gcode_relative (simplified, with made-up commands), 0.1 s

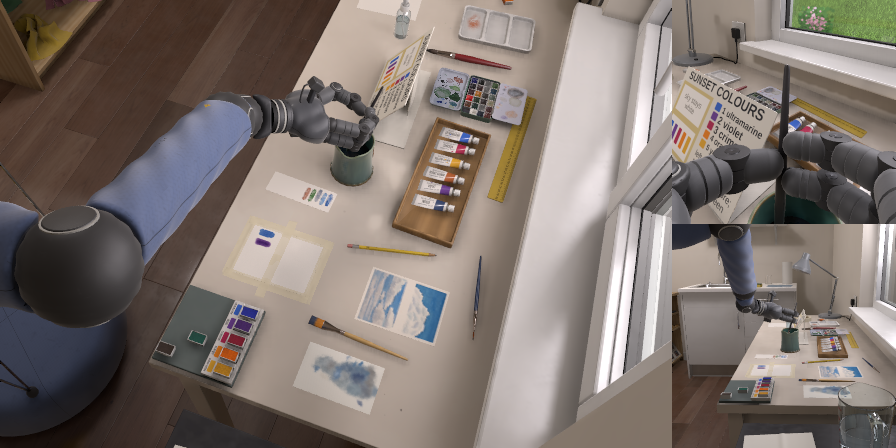R 916 195 897, 85 40 -34, 42 -91 -1, 0, tips 0 -12 158, 15 8 161, -15 9 161. Base. Camera 864 -619 1823, 0 52 -85, 100 6 4

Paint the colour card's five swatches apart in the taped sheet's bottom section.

G91 G1 X6.3 Y-6.5 Z0.5
M100 (base) 0.0 0.0 -0.1
